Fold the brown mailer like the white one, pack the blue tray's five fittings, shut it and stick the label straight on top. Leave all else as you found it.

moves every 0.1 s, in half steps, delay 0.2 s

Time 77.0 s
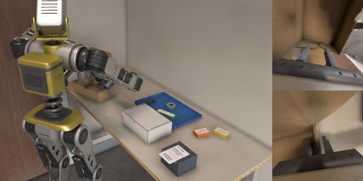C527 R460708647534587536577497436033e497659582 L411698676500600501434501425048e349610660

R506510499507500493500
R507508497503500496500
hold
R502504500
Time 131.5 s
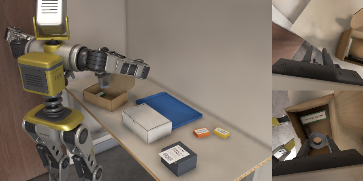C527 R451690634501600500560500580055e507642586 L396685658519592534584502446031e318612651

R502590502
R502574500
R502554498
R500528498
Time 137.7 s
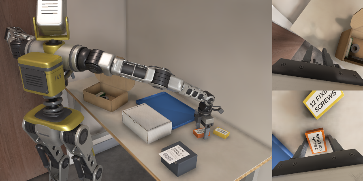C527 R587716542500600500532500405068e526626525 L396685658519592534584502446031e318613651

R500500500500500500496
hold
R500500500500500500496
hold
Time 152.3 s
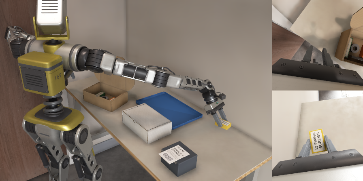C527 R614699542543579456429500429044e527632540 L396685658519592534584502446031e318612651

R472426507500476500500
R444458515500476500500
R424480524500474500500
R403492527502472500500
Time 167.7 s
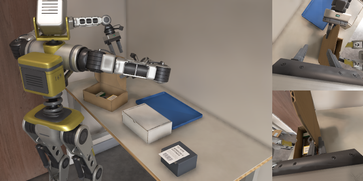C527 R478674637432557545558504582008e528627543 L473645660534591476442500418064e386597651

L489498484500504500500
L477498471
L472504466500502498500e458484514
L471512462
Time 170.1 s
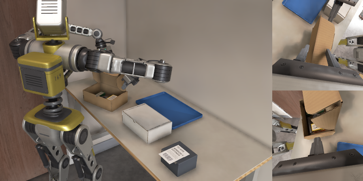C527 R480683609456584531559502581000e528618525 L458662640530590469440492420049e371600657

R480554506495500493500e500522539 L500506502500500502500
R491540506
R498522502
hold
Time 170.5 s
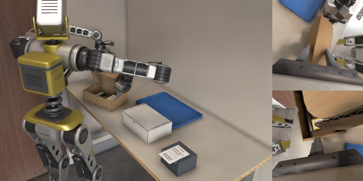C527 R473696609466591524559501581000e528625536 L457664639528590467441489420049e371601657

hold
L486522487512500492500
L471536470524498484500
L466540465528498481500e465466499
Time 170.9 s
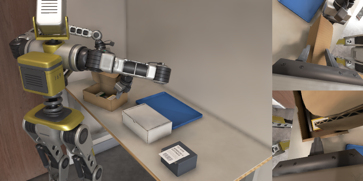C527 R473697610465590525559500581000e528626537 L457664639529590468441491420049e371601657

L470542465528500481497e485460493
L474546468528500483496e500466492
L477548473526500483490
L480552476522500484500
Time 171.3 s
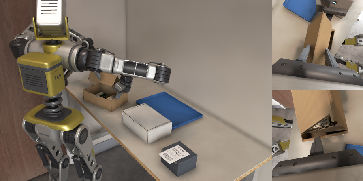C527 R473697610465590525559500581000e528626537 L450672631543589487442516420047e364595657

L485552483521500486507
L490546488516500489500
L495540493512500492500
L498532498502500498500
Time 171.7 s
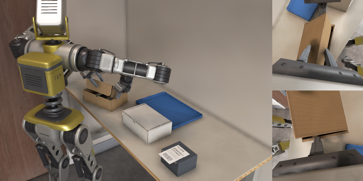C527 R473697610465590526559500581000e528626537 L446682625553585501444536425049e364598658

L500528500493500505500
L498526498485498511500
L493526493480500516506e526474493
L493522493478500518500e531466490
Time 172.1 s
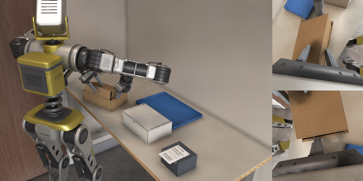C527 R473697610465590526559500581000e528626537 L445688623553585500444535425049e364605659

L496518497476500520500e526478491
L498516500474500519500e513498496
L500514500474498519500e506514501
L500516500478498516500e504526503
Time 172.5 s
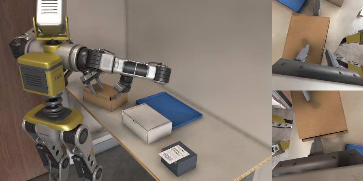C527 R473697609465590525559500581000e528626537 L444692622541590485441514421055e369600657

L500514498483500513500e499528504
L500510498e500520502
L500504498496500501500e500504500
hold
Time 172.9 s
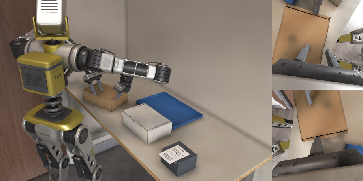C527 R473697610465590525559500581000e528626537 L444695622532591472441496419056e370605658

hold
R516474483495500493500 L498468508502500502500
R529444469492500488500 L497442516
R521452478496500491500 L498454512502500502500
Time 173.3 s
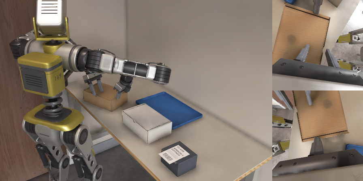C527 R474696609466591525559500581000e528626537 L443695622531590471441495419056e370605658

R508482491e497504485
R502498500e496520491
Re497518493 L500502500
Re495522495
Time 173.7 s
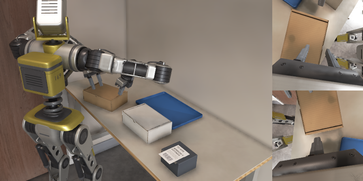C527 R477688605471593522559500581000e528623531 L443687624530591472441495419056e367600658

Re493526493
Re494524491
Re493524493
Re493524493
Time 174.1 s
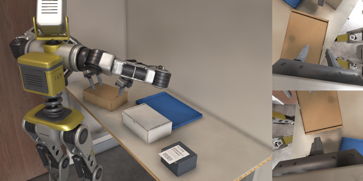C527 R477688605471593522559500581000e527628530 L443687624530591472441495419056e367600658

Re492530490
Re489532492
Re485538491
Re484542491
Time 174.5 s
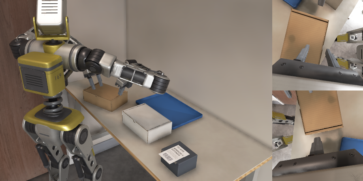C527 R477688605471593522559499581000e525633528 L443687624530591472441495419056e367600658

Re479546492
Re475550493
Re471554494
Re466558497
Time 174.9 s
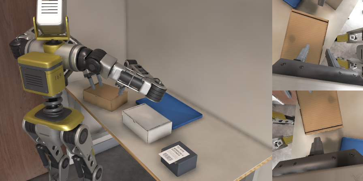C527 R477688605471593522559500581000e521642527 L443687624530591472441495419056e367600658

Re462562498
Re455562501
Re452560507
R503500495500502498534e455548499 L498500508502500500460
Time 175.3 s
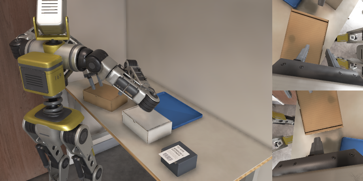C527 R477688605470593522559500581000e514655526 L443687624530591472441495419056e367601658

R525498468504506491500e482504456 L487498544509502508460
R546494442507508483500e501464414 L476492579515502517462
R558494444507508483500 L476492577513500517500
R561496459507508487500 L482496560512500513500
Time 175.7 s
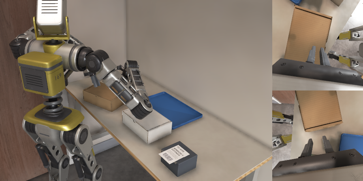C527 R481688600476594525561495579034e506663523 L441686630526593476441496420016e366600658

R564498468505506487500 L485498552510500510500
R564498464505506487500 L486498550510500510500
R563498451505506487500e453496442 L485496552510500510500e503488496
R560498434505508487500e434502434 L484496552510500510500e505488497
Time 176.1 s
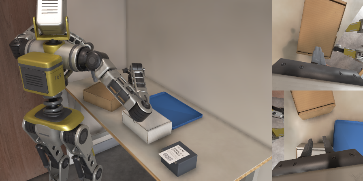C527 R495687591487594531564484575034e504655506 L437685644517597484441497419000e365598658

R562498427505508487500e422508440 L484496550508500510500e505492497
R558498424505506487500e418508449 L484498548508500510500
R546500415504506489500e408500449 L486498550510500510500
R531498404504508489500e394496450 L485496552510502510500
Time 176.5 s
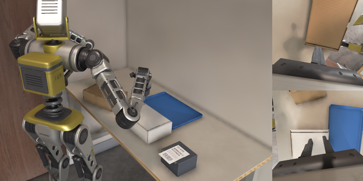C527 R508686576498594535566475571034e491655493 L434684655510599491441498419000e365596657

R526496401505508487500e381512472 L484496552510502510500
R522498402505506487500e380530498 L485496546508500510500
R508500410505506487500e386526510 L492498529505500505500
R492498419504506489500e391520517
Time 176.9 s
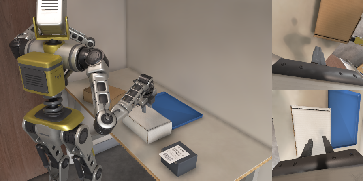C527 R515685555509592538567466566034e467656483 L430684666502600498441499420000e366595657

R485498424504508489500e399506516 L500500502502500500500
R483498423507508487500e402500521 L500500500
R477496422507510483500e390494531
R468494424509512477500e379472533
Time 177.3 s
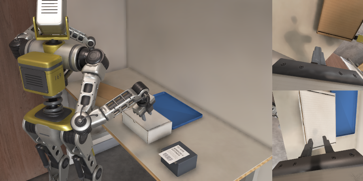C527 R514685537520589541567457561034e443660486 L430684669500600500440500420000e367595657

R480492425509512475500e396450518
R500492420511512476500e432458513
R523492405511512476500
R536492389511514476500
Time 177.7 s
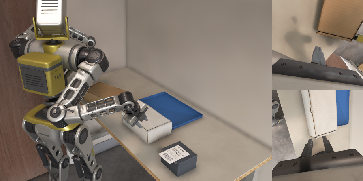C527 R509683519538581545563442552034e419654492 L430683669500600500440500420000e367595657

R542492384511514476500
R541492388509512475500
R540492394509512477500e536522493
R533492407508510481500e543532498
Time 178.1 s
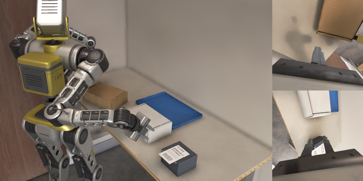C527 R516681495557568546555427540034e417652493 L430683669500600500440500420000e367595657

R519496445504506489500e530524502
R507500483
hold
hold
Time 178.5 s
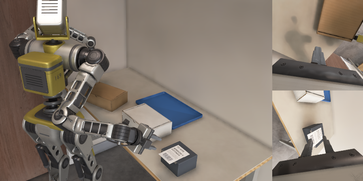C527 R522680479567559546548419533034e424657492 L430683669500600500440500420000e367595657

hold
hold
hold
Re492484490
hold
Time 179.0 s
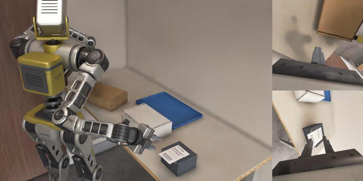C527 R522680479567559546549419533034e424657492 L430683669500600500440500420000e367595657

hold
hold
hold
B491500500
B477500500
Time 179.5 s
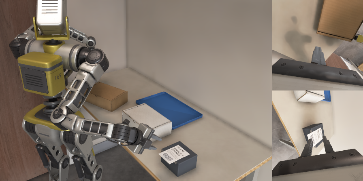C527 R522680479567559546549419533034e423655490 L430683669500600500440500420000e367595657

B466500499
B465500499
B476500500
hold
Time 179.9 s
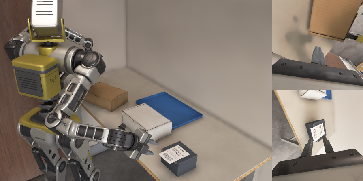C527 R518680469567559545549419533034e420655483 L426683659500600500440500420000e364595649

hold
hold
hold
hold
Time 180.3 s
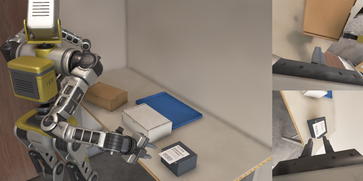C527 R516680466567559545549419533034e418655477 L424684656500600500440500420000e361595643

hold
hold
Re495490495
Re490478488
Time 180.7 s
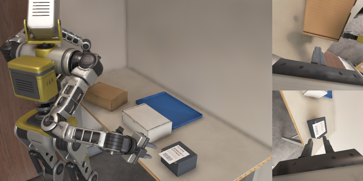C527 R516680466567559545549419533034e418655477 L424683656500600500440500420000e361595644

Re489470484
R509516508503502495500e493484493
R525540519508504489500e504518511
R533556527509504485500e515544525
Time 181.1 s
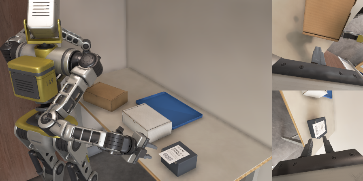C527 R516680466567559545548419533034e416651475 L424683656500600500440500420000e361595643

R537556530509504484496e518538522
R535548527506504489500
R534536523503502496500e525532515
R534522523e528530514
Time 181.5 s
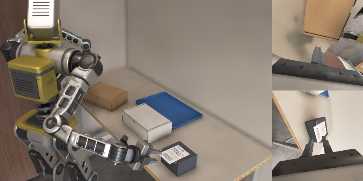C527 R524692471574548547540412526030e419657478 L424683656500600500440500420000e361595643

R533510521
R524500515
R511492506500500500490
R504490501
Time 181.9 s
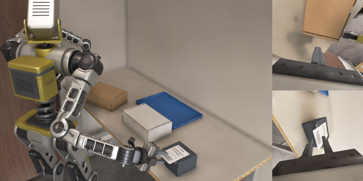C527 R531696476575547547540412525030e424663481 L424683656500600500440500420000e361595643

R502490500
hold
R500496500
R500498500500500500480
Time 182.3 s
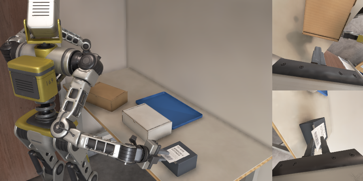C527 R532694477575547547540412525020e425663480 L424683656500600500440500420000e361595643

hold
hold
hold
R493482496
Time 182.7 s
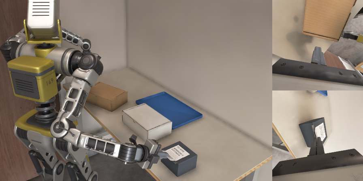C527 R532694477575547547540412525000e425663480 L424683656500600500440500420000e361595643

R487462491e488494500
R478442485e484494501
R480428490e487494502
R500422510e501496496
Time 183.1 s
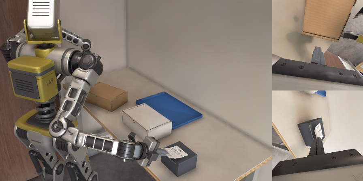C527 R530688475575547547540412525000e424662479 L424683656500600500440500420000e362595643

R521428539e513496488
R520454571500496500500
R509480596500494500500
R504494613500492500500
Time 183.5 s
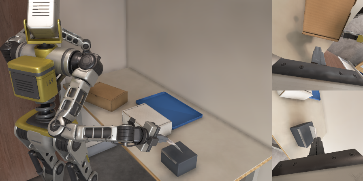C527 R531673480574547547540412525000e423661478 L424684656500600500440500420000e361595643

R504500623500492500500
R503500627500492498500e505514513
R502498625502492498500e511508504
R501498616502492500500e524514505
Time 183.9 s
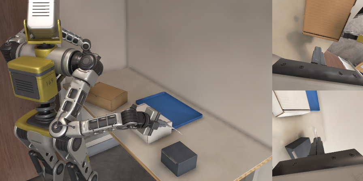C527 R532671506572548551538412528000e423663481 L424683656500600500440500420000e361595643

R502500611500492500500e533528517
R503500607500492500500e540534522
R505500605500492500500e549532522
R507500606500492500500e557536532
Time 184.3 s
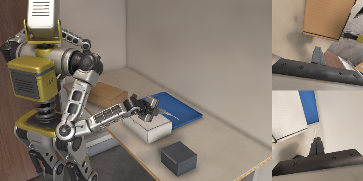C527 R533671532569547556536412530000e428667483 L424683656500600500440500420000e361595643

R509500610500492500500e564542547
R508500614500490500500e565544562
R504500615500490500500e560538569
R494500611500490500500e545530570
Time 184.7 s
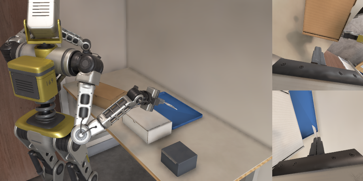C527 R535671556565547560534412532000e440676491 L424683656500600500440500420000e361595643

R481500604500490500500e529524569
R468500598500492500500e509520567
R455502593500494500500e489516565
R441502592500494500500e471512564
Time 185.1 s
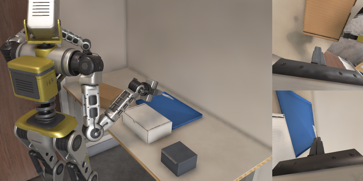C527 R533671580561547564532412534000e450683506 L424683656500600500440500420000e361595643

R431500590502494498500e467508553
R428500586502494498500e481504533
R436502577500494498500e491502523
R462502545500496500500e495500515
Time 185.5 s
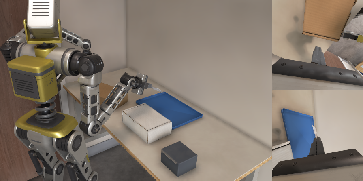C527 R519671601558546567530411535000e445686520 L424684656500600500440500420000e362595643

R487500514e499500504
hold
hold
hold
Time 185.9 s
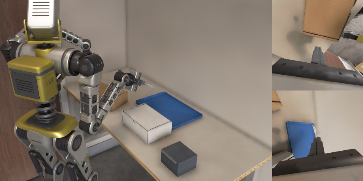C527 R512671609557546569529411535000e444686524 L424683656500600500440500420000e361595643

hold
hold
R502502498
hold
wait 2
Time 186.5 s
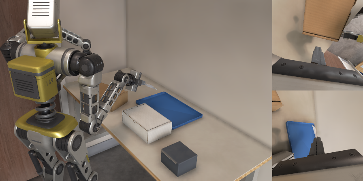C527 R513672609557546569529411535000e444686524 L424683656500600500440500420000e361595643

Re514500491
Re543500470
R500500500e564496458
Re572490455
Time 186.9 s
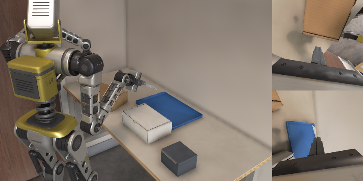C527 R513672609557546569529411535000e446686523 L424683656500600500440500420000e361595643

Re574484458
Re573480462
Re574474466
Re573470470
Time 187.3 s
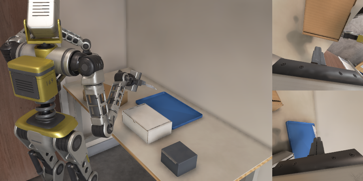C527 R513672609557546569529411535000e461684513 L424683656500600500440500420000e361595643

Re573466474
Re574462478
Re573456482
Re570452485
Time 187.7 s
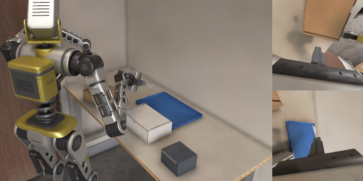C527 R513672609557546568529411535000e477678506 L424683656500600500440500420000e361595643

Re567450491
Re564448496
R480500506e543468509
R443502521502498498500e498516532
